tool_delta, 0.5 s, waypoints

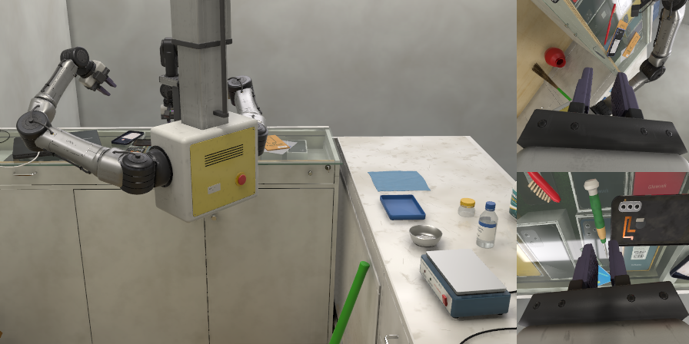R -369 805 2569, 0 100 -1, -99 0 -12, 18. L -548 546 2237, 50 73 47, 53 -69 50, 28. Base. Camera 866, 0 36 93, 100 1 0

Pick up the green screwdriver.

R487498540500499500501 L500500500 B500500500
